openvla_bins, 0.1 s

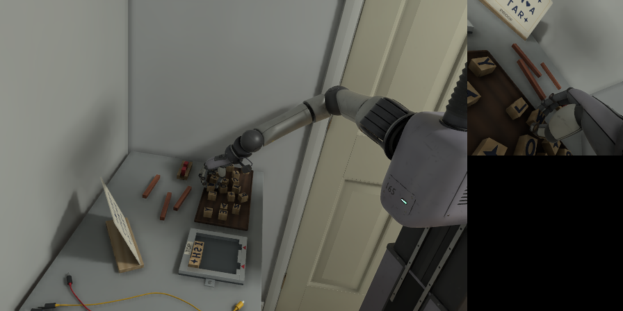R -74 94 1196, -19 86 48, -98 -19 -5, 20, tips 12 22 104, 20 54 105, 5 55 105, -9 34 52. Base. Camera 1495, 14 -87 -48

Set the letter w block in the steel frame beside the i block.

128 122 125 128 128 128 17 128 128 128 128 128 128 128 128 128 128 128 128 128 128 128
